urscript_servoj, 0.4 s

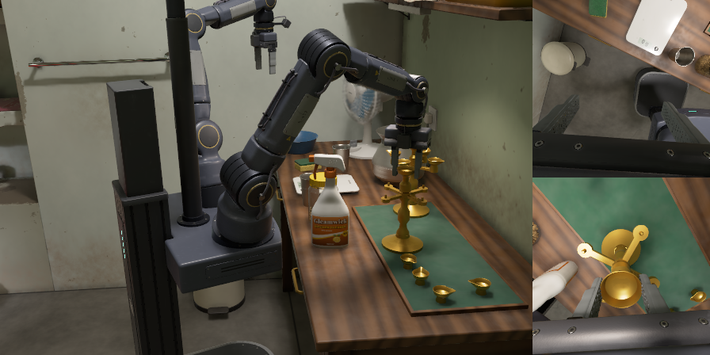R joints -6 27 0 87 -21 69 -25, 498 -221 227, 0 0 -100, 63 -78 0, 47. L joints 13 3 0 69 -20 102 -18, 371 416 430, 0 0 -100, 0 -100 0, 110. Torso joints 463. Base. Camera -373 -1369 727, 36 87 -34, 92 -39 -3
servoj([-0.0977, 0.4743, -0.0038, 1.5207, -0.3741, 1.2028, -0.4370]) # right
rq_move(146) # right
servoj([0.2230, 0.0608, -0.0037, 1.2096, -0.3477, 1.7776, -0.3147]) # left
rq_move(0) # left
set_torso([0.463])
set_base([0.000, 0.000, 0.0000])

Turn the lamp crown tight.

servoj([-0.2274, 0.4886, -0.1889, 1.5168, -0.2854, 1.1807, 0.4348]) # right
rq_move(168) # right
servoj([0.2227, 0.0624, -0.0035, 1.2074, -0.3477, 1.7789, -0.3145]) # left
set_base([0.000, 0.000, 0.0002])
